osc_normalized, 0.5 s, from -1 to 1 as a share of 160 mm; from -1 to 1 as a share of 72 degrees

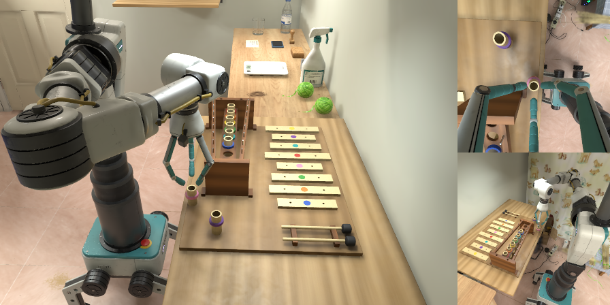R 314 -242 100, 0 0 -100, -88 47 0, 32, tips 0 -23 200, 19 11 199, -19 11 200. Base. Camera 433 -977 699, -2 82 -57, 100 3 0

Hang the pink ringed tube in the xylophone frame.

[0.000, 0.004, -0.192, 0.001, 0.001, -0.008, 0.61, 0.000, -0.007, 0.000, 0.007, 0.004, 0.001, 0.000, 0.000, 0.000, 0.000, 0.000, 0.000]
